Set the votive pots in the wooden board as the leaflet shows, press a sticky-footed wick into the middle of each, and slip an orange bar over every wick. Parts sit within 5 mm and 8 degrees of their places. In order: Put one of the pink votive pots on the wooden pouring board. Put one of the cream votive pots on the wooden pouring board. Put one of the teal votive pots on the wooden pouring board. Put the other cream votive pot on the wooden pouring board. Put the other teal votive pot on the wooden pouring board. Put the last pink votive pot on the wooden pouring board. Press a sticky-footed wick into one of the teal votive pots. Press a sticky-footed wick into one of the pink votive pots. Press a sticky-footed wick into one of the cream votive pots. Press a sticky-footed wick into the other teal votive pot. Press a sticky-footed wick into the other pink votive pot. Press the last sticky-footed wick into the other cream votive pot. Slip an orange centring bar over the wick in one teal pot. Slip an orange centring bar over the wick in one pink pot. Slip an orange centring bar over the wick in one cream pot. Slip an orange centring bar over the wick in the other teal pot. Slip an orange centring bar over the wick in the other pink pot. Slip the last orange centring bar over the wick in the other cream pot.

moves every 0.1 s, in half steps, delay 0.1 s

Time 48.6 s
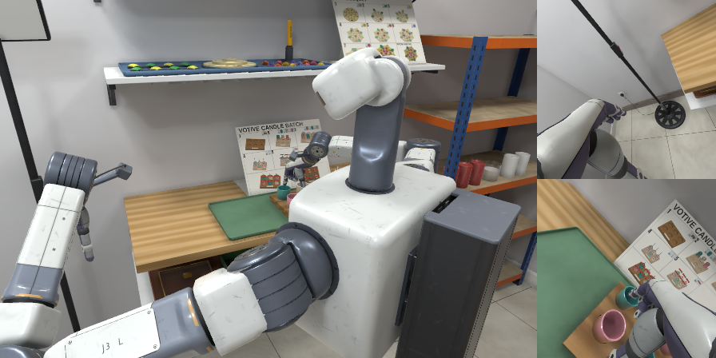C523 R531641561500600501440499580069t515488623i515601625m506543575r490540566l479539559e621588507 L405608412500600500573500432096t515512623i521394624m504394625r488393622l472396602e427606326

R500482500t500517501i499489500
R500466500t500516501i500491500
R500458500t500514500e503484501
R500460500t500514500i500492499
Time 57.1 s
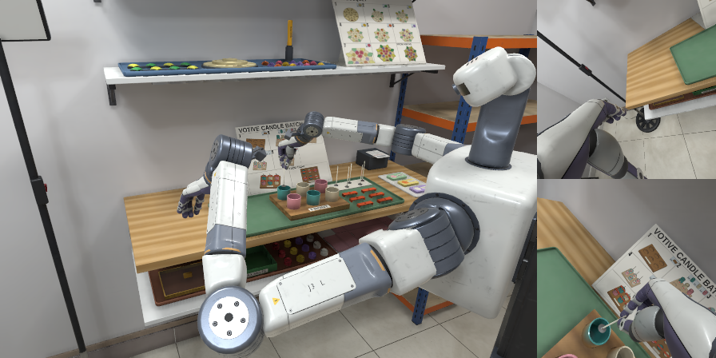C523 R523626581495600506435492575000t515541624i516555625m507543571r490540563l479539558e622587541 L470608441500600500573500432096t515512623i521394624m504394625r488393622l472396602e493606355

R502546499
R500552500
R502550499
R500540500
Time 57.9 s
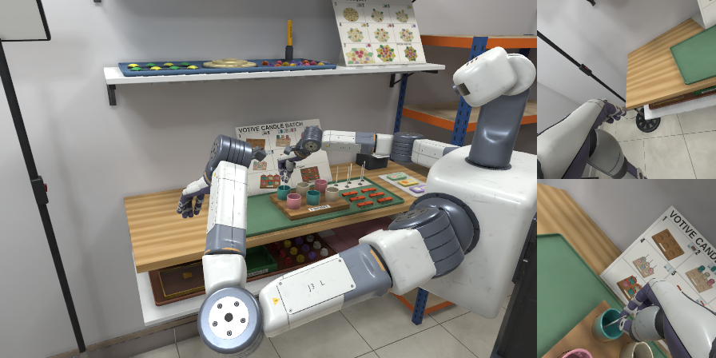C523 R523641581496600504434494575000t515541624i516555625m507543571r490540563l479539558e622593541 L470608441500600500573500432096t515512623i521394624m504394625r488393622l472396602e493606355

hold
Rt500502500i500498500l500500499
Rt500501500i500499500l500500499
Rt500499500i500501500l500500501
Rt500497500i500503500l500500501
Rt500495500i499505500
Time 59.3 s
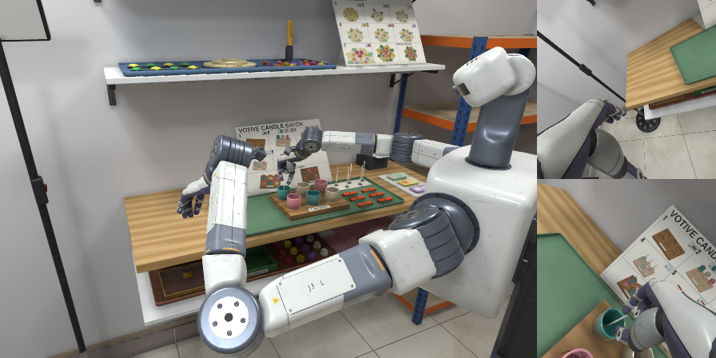C523 R523641581496600504434494575011t515528624i515565626m507543574r490540566l479539560e622593541 L470608441500600500573500432096t515512623i521394624m504394625r488393622l472396602e493606355

R523456516500502500500
R547460533500504500500
R572472552500506500500
R586484562
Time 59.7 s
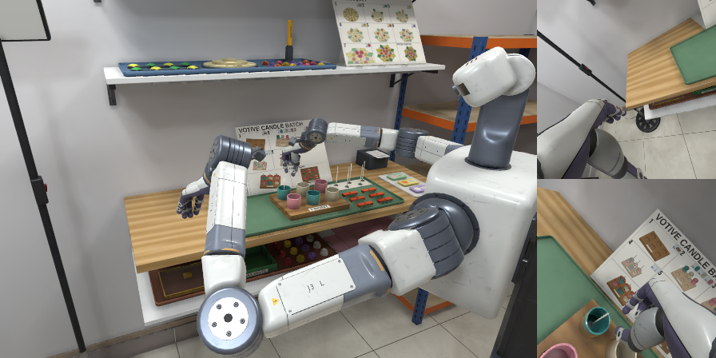C523 R531632586496600505436494577011t515528625i515565626m507543574r490540566l479539560e629589543 L470609441500600500573500432096t515512623i521394624m504394625r488393622l472396602e493606355

R593492567500504500500
R595496568500504500500
R594500566500504500500
R593500567500504500500
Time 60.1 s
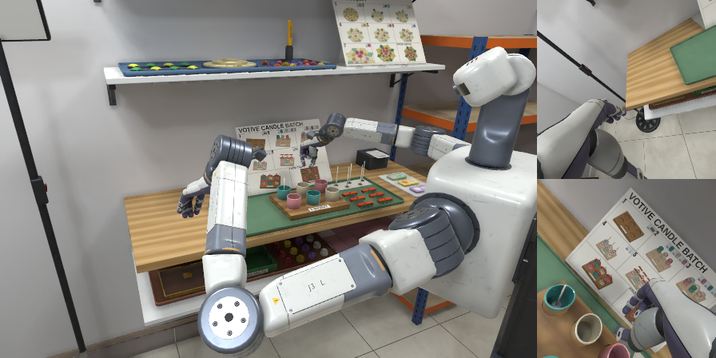C523 R551631600496600505438494579011t515528625i515565626m507543574r490540566l479539560e644588545 L470608441500600500573500432096t515512623i521394624m504394625r488393622l472396602e493606355

R594500569500506500500
R593502567
R590506564502504499500
R584510559503504501500
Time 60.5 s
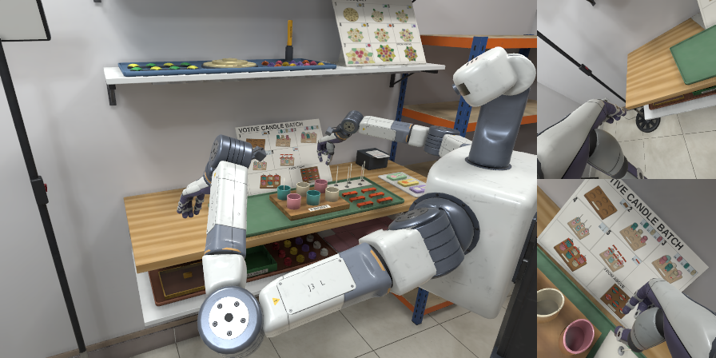C523 R570631614496600505441494580011t515528625i515565626m507543574r490540566l479539560e655588545 L470608441500600500573500432096t515512623i521394624m504394625r488393622l472396602e493606355

R571516551500504500500
R557518541500504500500
R535520527
R520520515
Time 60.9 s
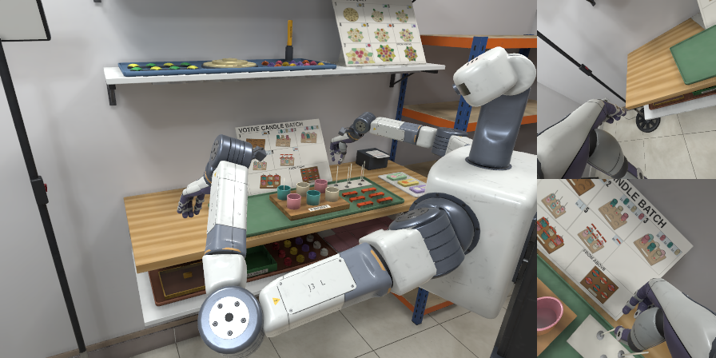C523 R582635622496600506443493582011t515528625i515565626m507543574r490540566l479539560e659590544 L470608441500600500573500432096t515512623i521394624m504394625r488393622l472396602e493606355

R509512506
hold
R500500500
hold
hold
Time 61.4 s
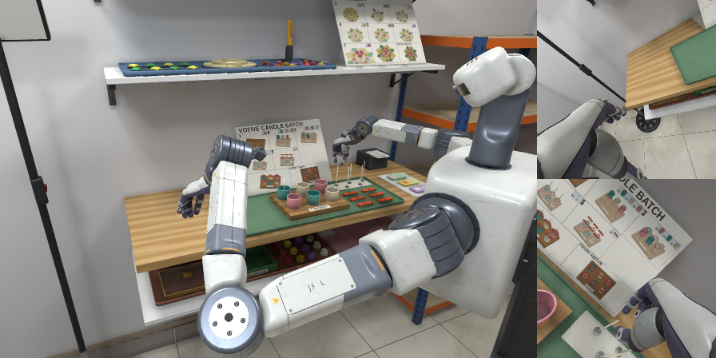C523 R583636623496600506443493582011t515528625i515565626m507543574r490540566l479539560e660590544 L470608441500600500573500432096t515512623i521394624m504394625r488393622l472396602e493606355

hold
R497518499t500506500i500495500
R497534499
R500536500t500506500i501494500
R500522500t500505500i501494500
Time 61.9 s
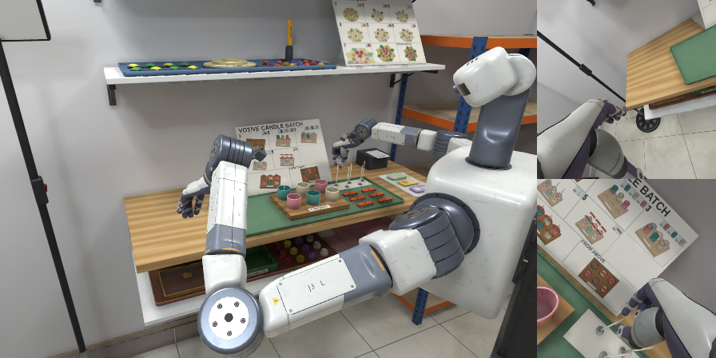C523 R583641623496600506443493582003t515534625i516560626m507543574r490540566l479539560e659592544 L470608441500600500573500432096t515512623i521394624m504394625r488393622l472396602e493606355

R500512500t500505500i501494500
Rt500505500i500494500
Rt500505500i500494500
Rt500505500
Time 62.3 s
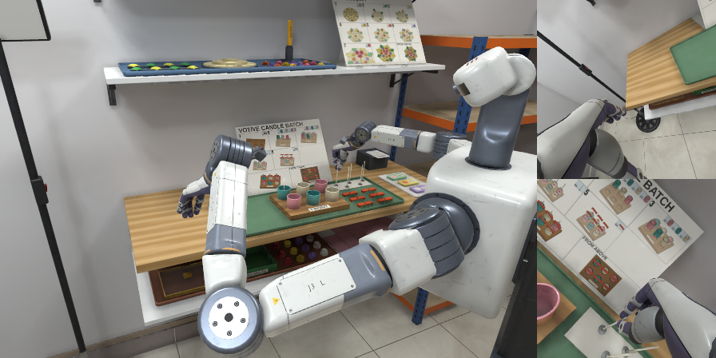C523 R583643623496600506443493582000t515539625i516554626m507543574r490540566l479539560e659593544 L470608441500600500573500432096t515512623i521394624m504394625r488393622l472396602e493606355

Rt501502499m500500499r500500499l500500499
Rm500500498r500500498
Rl500500498
R499490498i500499499m500500498
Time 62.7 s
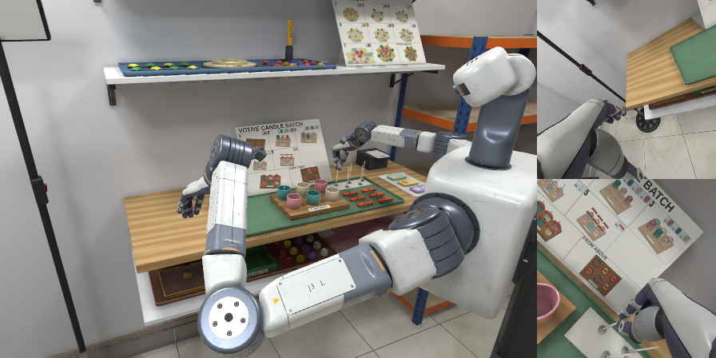C523 R583643623496600506443493582000t515537625i516552626m507543572r490540564l478539558e659593544 L470608441500600500573500432096t515512623i521394624m504394625r488393622l472396602e493606355

R497474495t500504499r500500499
R487456485500498500500
R475444471500496500500
R461440454498494501500
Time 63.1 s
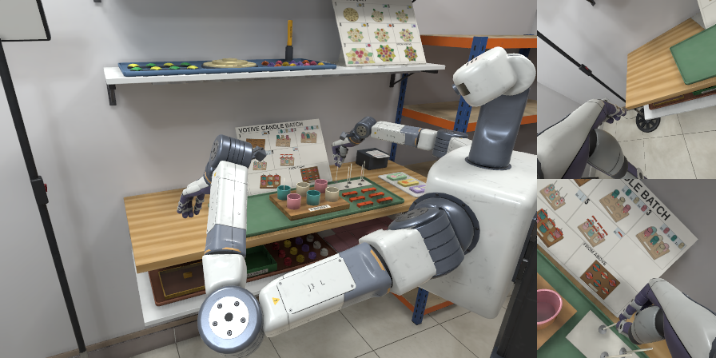C523 R581635620496600506442493581000t515537625i517551625m507543571r490540563l478539558e660590544 L470608441500600499573500432096t515512623i521394624m504394625r488393622l472396602e493606355

R450442438498494501500
R439448425500494500500
R433458420500494500500
R429468415500494500500
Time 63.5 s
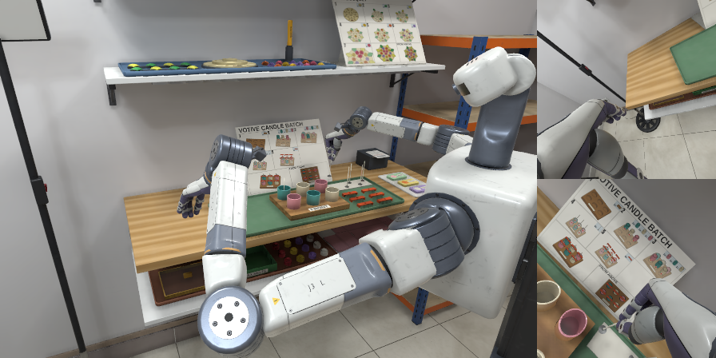C523 R569624606495600506439493579000t515537625i517551625m507543571r490540563l478539558e659587544 L470608441500600499573500432096t515512623i521394624m504394625r488393622l472396602e493606355

R429474415500494500500
R429480415499494498500
R428484413499494498500
R428490413500494500500
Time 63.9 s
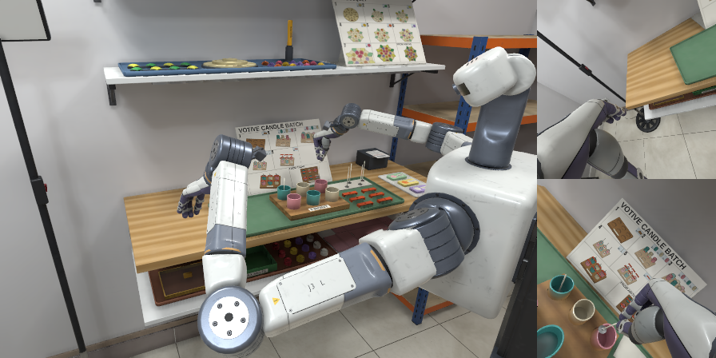C523 R554620588496600506435493576000t515537625i517551625m507543571r490540563l478539558e651585545 L470608441500600499573500432096t515512623i521394624m504394625r488393622l472396602e493606355

R428494413498494501500
R429502415498492501500
R432510418
R440518427500494500500
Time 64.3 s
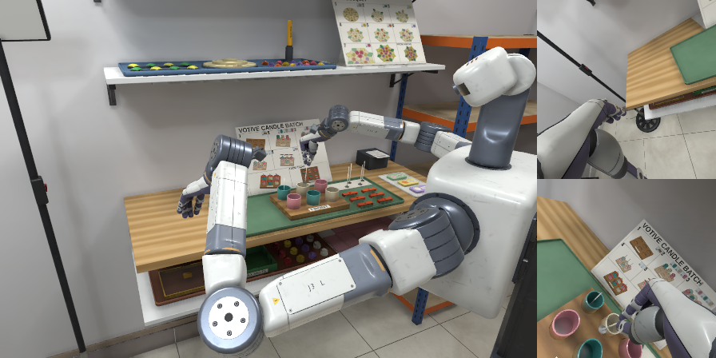C523 R541620573495600505432493573000t515537625i517551625m507543571r490540563l478539558e644585545 L470608441500600499573500432096t515512623i521394624m504394625r488393622l472396602e493606356

R452524441
R467526459500496500500
R480526475
R490518490
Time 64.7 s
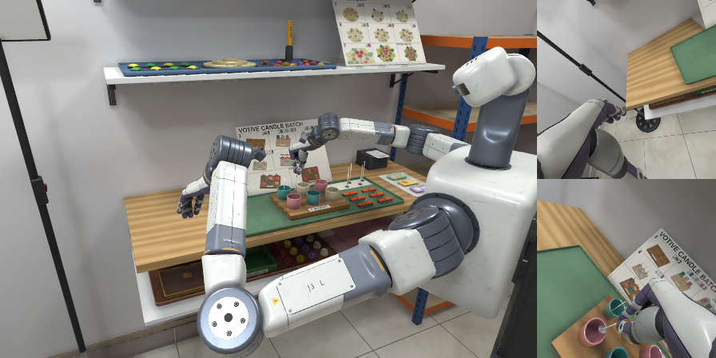C523 R532624562495600505430493571000t515537625i517551625m507543571r490540563l478539558e635587544 L470609441500600499573500432096t515512623i521394624m504394625r488393622l472396602e493606355

R497510495
hold
hold
hold
R498514504498500497500
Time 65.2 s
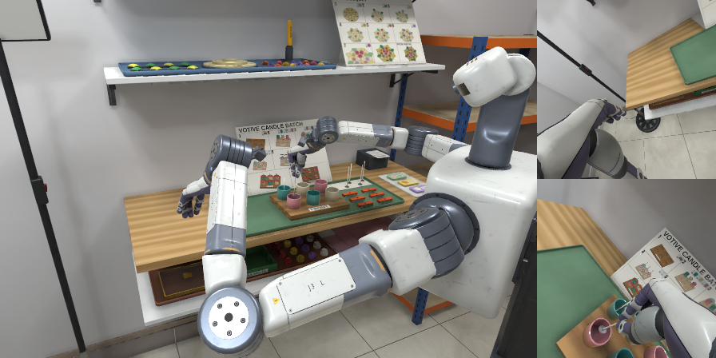C523 R531626561495600505430493571000t515537625i517551625m507543571r490540563l478539558e634588544 L470608441500600500573500432096t515512623i521394624m504394625r488393622l472396602e493606355

R496530505495502493500
R498548504
R498554501
R500552500
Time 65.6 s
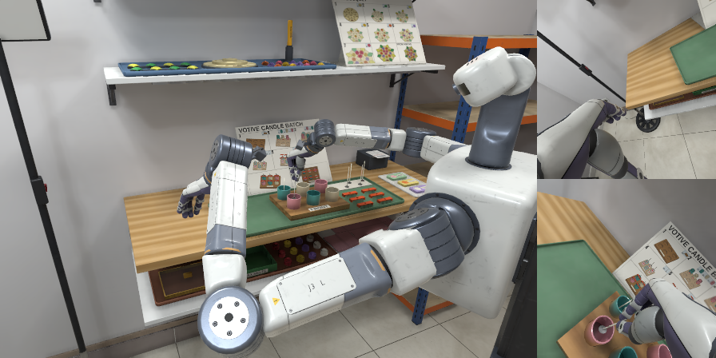C523 R531633562498600503431496572000t515537625i517551625m507543571r490540563l478539558e633591543 L470609441500600500573500432096t515512623i521394624m504394625r488393622l472396602e493606355

R500542500
R500530500
R500518500
R500508500
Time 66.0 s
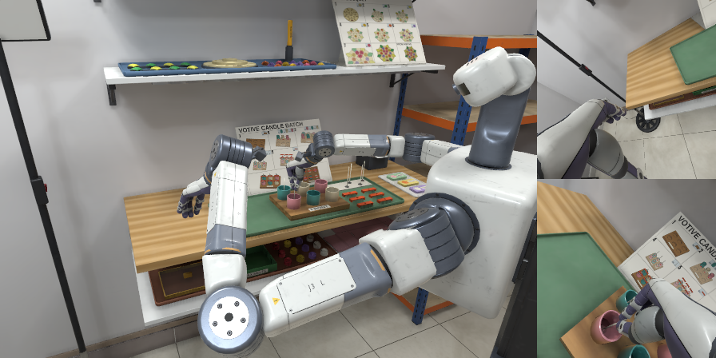C523 R531641562498600503431496572000t515537625i517551625m507543571r490540563l478539558e633594543 L470608441500600500573500432096t515512623i521394624m504394625r488393622l472396602e493606355

hold
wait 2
Rt501502499
Rt500499500
Rt500498500i500502501
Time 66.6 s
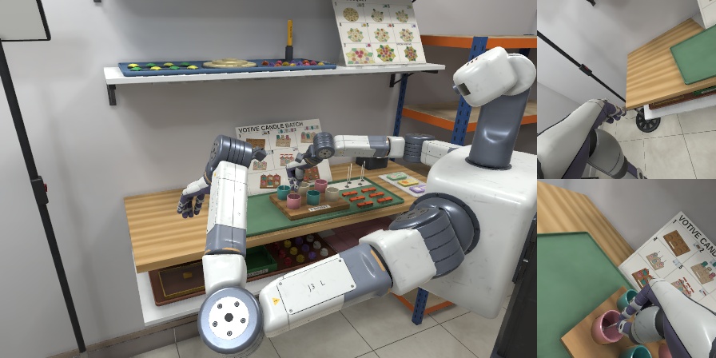C523 R531641562497600503431496572000t515537625i517550625m507543571r490540563l478539558e633594543 L470608441500600500573500432096t515512623i521394624m504394625r488393622l472396602e493606355

Rt500496500i499505501
Rt500491500i498515501m500500501r500500501l500500501
Rt501488499i498519500m500500502r500500502
Rt500494499i499512499l500500502
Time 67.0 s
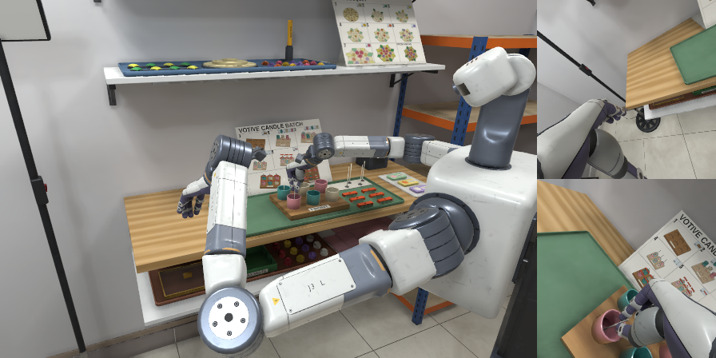C523 R531642562498600503431496572006t515530625i516558627m507543572r490540564l478539558e633594543 L470609441500600500573500432096t515512623i521394624m504394625r488393622l472396602e493606355

Rt500500499m500500502l501500501
Rt500503500i500499500r500500501
Ri500499500
R500490500
R500472500
